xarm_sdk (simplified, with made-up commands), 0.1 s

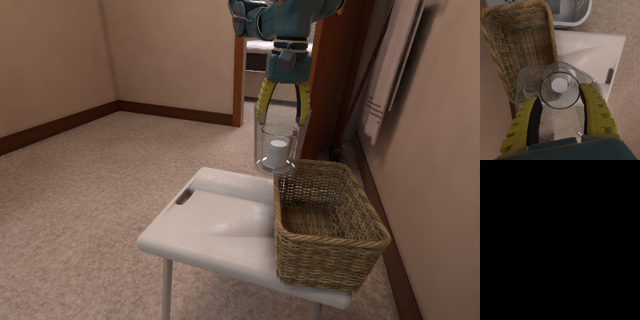R 282 163 700, 0 -1 -100, 31 -95 0, 67. Base. Camera 805 215 871, -86 -23 -46, -28 96 4
arm.set_servo_cartesian([282.0, 163.2, 699.7, 179.7, 0.3, 18.3])
arm.set_gripper_position(623)
base.move(0.0, 0.0, 0.0)

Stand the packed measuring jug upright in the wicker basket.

arm.set_servo_cartesian([305.3, 209.9, 702.7, 180.0, -0.1, 10.3])
arm.set_gripper_position(643)
base.move(0.2, 0.0, 0.0)
